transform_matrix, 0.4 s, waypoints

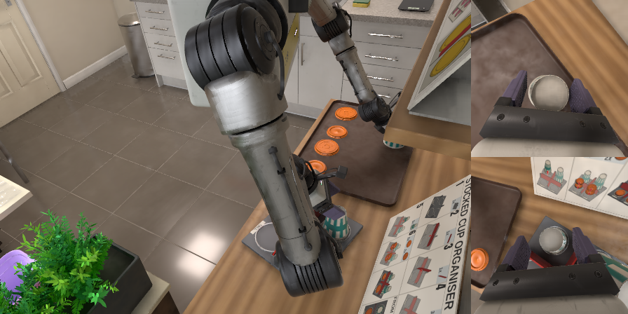R 205 0 140, 68 14 -72, 20 -98 0, 74. L 415 467 67, 63 36 -69, 49 -87 0, 72. Base. Camera 190 -671 896, -27 71 -65, 96 26 -11
right matrix: 0.707 0.197 0.679 0.205 0.140 -0.980 0.139 0.000 0.693 -0.003 -0.721 0.140; gripper: 0.074
left matrix: 0.599 0.491 0.632 0.415 0.337 -0.871 0.358 0.467 0.727 -0.002 -0.687 0.067; gripper: 0.072
base: 0.000 0.000 0.000

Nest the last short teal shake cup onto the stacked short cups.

right matrix: 0.708 0.198 0.678 0.205 0.141 -0.980 0.140 0.000 0.692 -0.003 -0.722 0.140
left matrix: 0.599 0.491 0.633 0.415 0.337 -0.871 0.358 0.467 0.727 -0.001 -0.687 0.067; gripper: 0.057
